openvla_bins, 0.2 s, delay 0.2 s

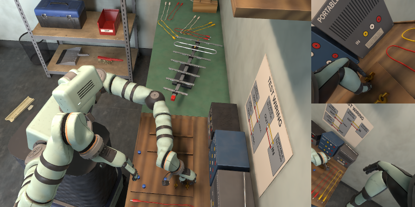R -104 187 739, 0 65 76, 95 23 -20, 81, tips 13 -10 103, 18 89 104, 3 90 105. L 140 351 1160, 1 65 76, -100 -5 5, 10, tips 12 -23 104, 13 -55 105, 5 -37 63. Base. Camera 1134, -1 -65 -76

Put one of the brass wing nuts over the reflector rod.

128 128 128 128 128 128 255 128 128 128 128 128 128 128 128 128 128 128 128 128 128 128 11 128 125 128 128 131 128 128 128 128 128 128 128
